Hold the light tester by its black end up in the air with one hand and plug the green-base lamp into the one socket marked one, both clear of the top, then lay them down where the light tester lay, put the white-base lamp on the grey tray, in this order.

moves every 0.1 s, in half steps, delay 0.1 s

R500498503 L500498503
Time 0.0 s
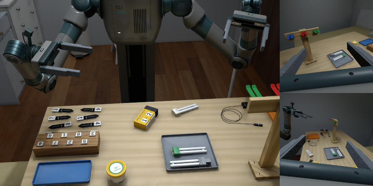C537 R452624465598508484483512402128e381686527 L597623487465525410406492534128e630686573

R501498502501502502500 L496502501500502497500
R504500499505506506495 L489508498500504497494
R510500493509514513500 L479520491501508492500
R517502490514522519500 L467532485503514488494
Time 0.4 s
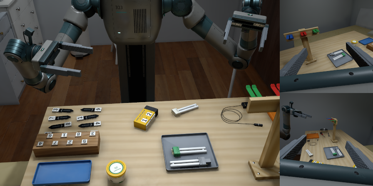C537 R453624465598511483481513403123e381685527 L596624487464526410407492535122e630686573

R522504486519528523500 L458546479506518481500
R528506487520530525492 L450554475506522478494
R529508489521532526500 L446558472508522477500
R530508491520534528500 L445560471508522477494
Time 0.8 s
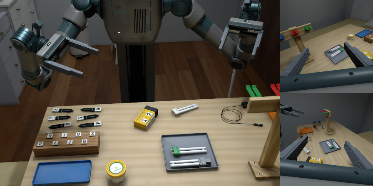C537 R457625462592526470465519408115e377680525 L590631483458532415410501544110e629687573

R531510495520534528500 L446560470508522477500
R532512497517534527492 L446562470508524477494
R534514500517534527500 L447562467508524477500
R537516500516536526500 L446562465510524476494
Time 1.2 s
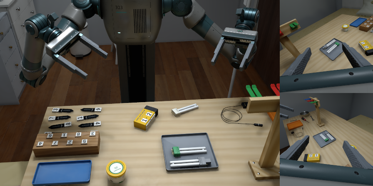C537 R463628461579543457445522419107e375671520 L581642477452542423418509556098e630685571

R538520505516536526500 L447562464510522476500
R540522508516536526490 L446560462510522476493
R543524511515536524500 L446560462510522476500e497480448
R544526513515536524495e548432443 L446560460510522476492
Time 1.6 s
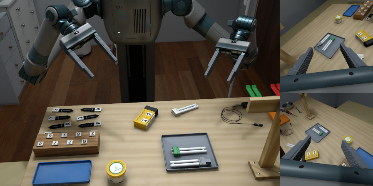C537 R469631461562558448427519435097e380662511 L572652471449553432428516567085e632682566

R546530516514538522500e545422446 L446560460511522477500
R546532519514538522495e550414447 L447560457511522477492
R548536522511540522500e556410448 L447558457511522477500
R551540527511540522491e564406449 L447558454511522477492
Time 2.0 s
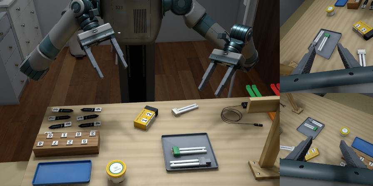C537 R477637464541570441412513453087e388650502 L564663463449564442439521577069e630679556

R552544531510540520500e569404453 L449558453512522476500
R554548535511540519500e582408456 L448558451514522478488
R554556538512542516500e595420461 L448556449514522478500
R557560538511542515500e602418466 L447556447514522478500
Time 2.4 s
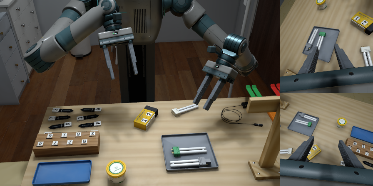C537 R487644468519577439403504475078e400635494 L555673455451574454452521585049e625677543

R558568542509544513500e606418473 L449554446515522480500
R559572544508544511500e614422480 L450552445515522480500
R559582551509544509500e617438488 L453548445516522481500e456486445
R560590553508546504500e619450494 L456546445516522481500e431476421
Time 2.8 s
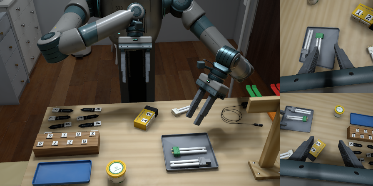C537 R496656475497580441400497500078e417621489 L547682445455583467466518592049e615675529

R557598555507546500500e613456500 L460542445517522483500
R554602555508546497500e607460505 L462538444519522486500
R549608554510544493500e595466508 L467532447521520488500
R545610552509542489500e588472513 L472524454520520490500e448444434
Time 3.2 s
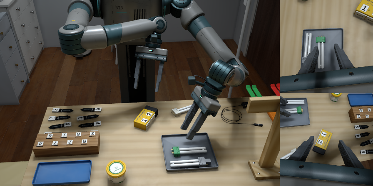C537 R506673483482583447404495526078e437613489 L541690436459590483480510597049e604671516

R535600546508534487500e571476513 L480514465515516494500e461448446
R526580536506526488500e551492510 L490506475512512496500e475456461
R515552524504518492500e525504504 L495500486
hold
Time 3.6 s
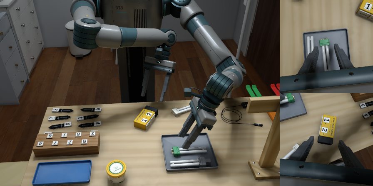C537 R512689490477586454410499544078e451609491 L538693430461592495489501599049e597663506

hold
L497496502500500500500
R500500503
hold
L498498501
hold
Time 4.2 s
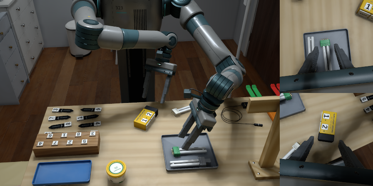C537 R513691491476586456412500547078e452610491 L538693429461592496490500599049e596661505

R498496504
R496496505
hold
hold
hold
